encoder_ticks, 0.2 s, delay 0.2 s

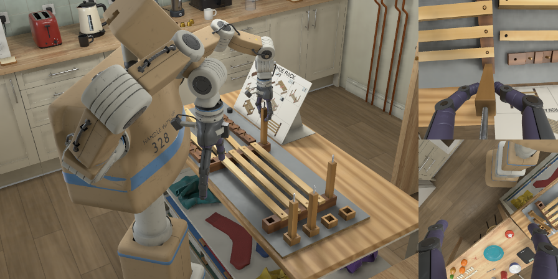R joints 145 28 -100 117 -83 50 87, 283 -200 526, 0 0 -100, 0 100 0, 126, tips 0 -74 146, 0 74 147. L joints 86 83 -116 61 -63 15 25, 233 680 181, 1 -2 -100, -69 73 -2, 15, tips 0 14 145, 0 -17 145. Torso joints 750. Base. Camera 555 -1031 1161, -27 81 -53, 96 29 -5
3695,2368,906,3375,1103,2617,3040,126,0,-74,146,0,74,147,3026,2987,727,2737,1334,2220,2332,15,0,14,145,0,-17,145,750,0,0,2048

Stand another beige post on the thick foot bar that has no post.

3696,2373,906,3378,1103,2618,3039,126,0,-74,146,0,74,147,3028,2992,730,2747,1333,2212,2336,1,0,-15,129,0,27,116,750,0,0,2048
